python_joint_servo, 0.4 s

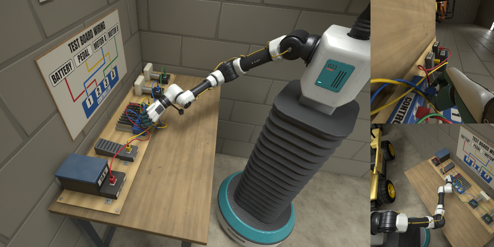R joints -3 50 79 39 -16 -49, 484 -624 74, 47 -64 -60, 84 54 8, 3, tips 11 37 122, 15 64 126, 7 45 63, -10 43 56, -22 41 51. Torso joints 427. Base. Camera 946 -6 782, -58 -44 -68, -64 77 6
arm.servo_j([-0.055, 0.875, 1.380, 0.687, -0.275, -0.859])
arm.gripper.move(0.003)
arm.move_thumb(0.011, 0.037, 0.122)
arm.move_index(0.015, 0.064, 0.126)
arm.move_middle(0.007, 0.045, 0.063)
arm.move_ring(-0.010, 0.043, 0.056)
arm.move_little(-0.022, 0.041, 0.051)
torso.move(0.427)
base.move(0.000, 0.000, 0.000)

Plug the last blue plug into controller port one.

arm.servo_j([-0.051, 0.850, 1.344, 0.671, -0.254, -0.844])
arm.gripper.move(0.000)
arm.move_thumb(0.020, 0.071, 0.105)
arm.move_index(0.023, 0.023, 0.103)
arm.move_ring(-0.010, 0.043, 0.057)
arm.move_little(-0.022, 0.041, 0.052)
